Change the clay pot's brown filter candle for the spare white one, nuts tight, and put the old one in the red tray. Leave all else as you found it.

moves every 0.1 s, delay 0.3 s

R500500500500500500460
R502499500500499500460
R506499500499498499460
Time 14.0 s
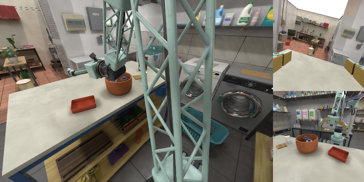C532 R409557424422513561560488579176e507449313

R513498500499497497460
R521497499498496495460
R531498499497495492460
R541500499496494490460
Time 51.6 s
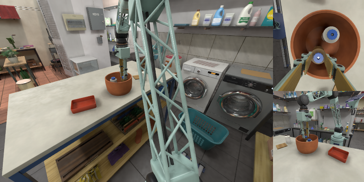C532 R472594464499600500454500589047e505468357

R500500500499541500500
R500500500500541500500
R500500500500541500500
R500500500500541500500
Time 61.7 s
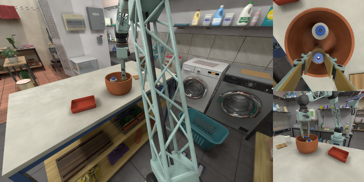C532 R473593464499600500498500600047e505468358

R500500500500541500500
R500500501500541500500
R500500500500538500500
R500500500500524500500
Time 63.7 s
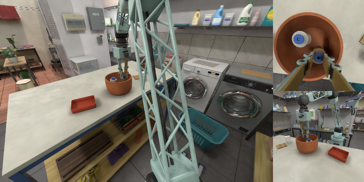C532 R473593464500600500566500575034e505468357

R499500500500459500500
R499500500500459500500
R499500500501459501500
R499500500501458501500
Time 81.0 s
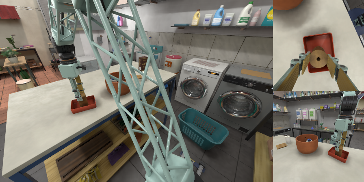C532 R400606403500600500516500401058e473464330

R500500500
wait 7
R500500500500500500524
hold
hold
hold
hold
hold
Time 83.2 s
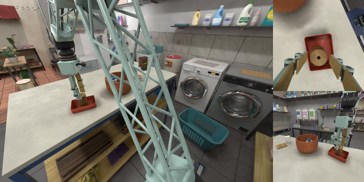C532 R401599404499600501516501401082e475462328

R536479533513500509500
R538483535515500509500
R540483536516501508500
R540484537517501507500
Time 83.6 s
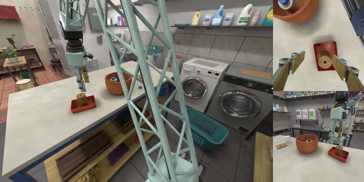C532 R411587413489599512516514402100e487456322

R540484537517501506500
R540484537518501505500
R541485537517502503500
R541489537515502501500
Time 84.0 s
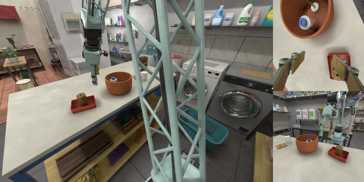C532 R427581429477592533512536407100e503450314

R541493538512502500500
R542496538508503498500
R543498539505503496500
R543500539504503494500
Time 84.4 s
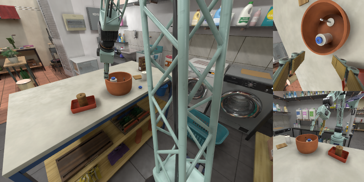C532 R444575444473582551509555417100e512447309

R544501539503503494500
R543502539502503494500
R544502539501503494500
R543503539498502494500
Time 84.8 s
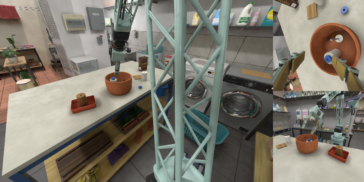C532 R461574460477579557509560420100e515448315

R543505538495502493500
R543507538491502493500
R542510538488502493500
R541513537486502493500
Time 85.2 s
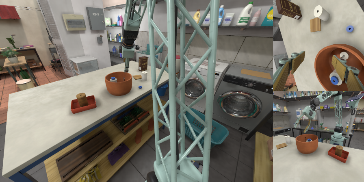C532 R479574476484582555512557419100e517451326

R540516536485502493500
R537517534485501495500
R536518532486501496500
R533518530487501496500
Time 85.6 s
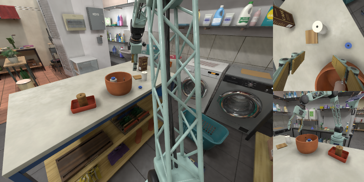C532 R497578492492592538515539409100e519460346

R530517528488501497500
R528517527488500497500
R527518525489500498500
R522518521491500498500
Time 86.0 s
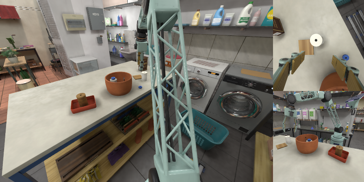C532 R511585505497598517516517403100e522476372

R515515514494500499500
R508510508497500499500
hold
hold
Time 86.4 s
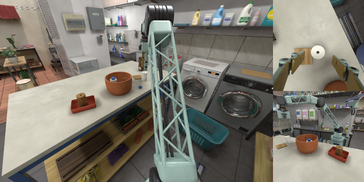C532 R522591514499600502516502401100e526496393

R499500499
hold
R499502500
R499504500
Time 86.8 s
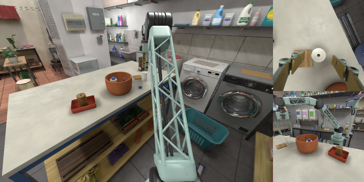C532 R523593516500600500516500401100e527501398

R499509500
R499516500
R498522500
R499524499
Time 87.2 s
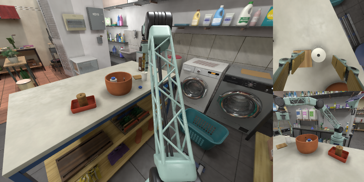C532 R523594515500600500516500401100e527500398

R500521500
R500515500
R500510500
R500504499
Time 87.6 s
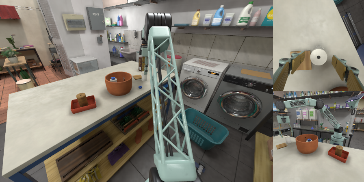C532 R522603515500600500516500401100e526502398

hold
hold
hold
R500500500500500500460
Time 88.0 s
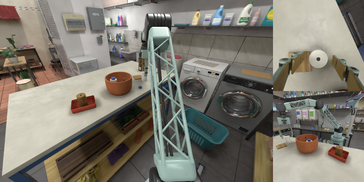C532 R522607515500600500516500401100e526502399

R500500500500500500460
R500500500500500500460
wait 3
R500500500500500500463
hold
hold
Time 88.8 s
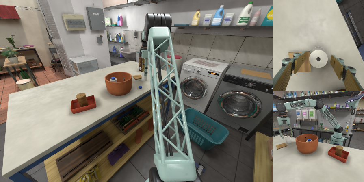C532 R522607515500600500516500401083e526502399

hold
R500499500
R500496501
R499490500
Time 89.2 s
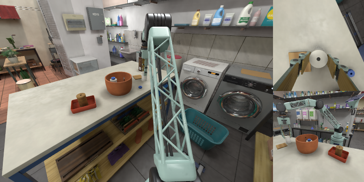C532 R522607515500600500516500401060e526502399

R496482496
R492474491
R485467485
R480465479
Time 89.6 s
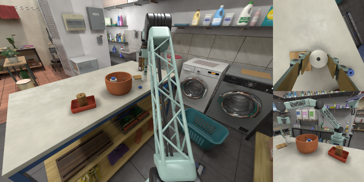C532 R522604515500600500516500401060e526502398

R474463473
R471463470
R470462469
R470463469
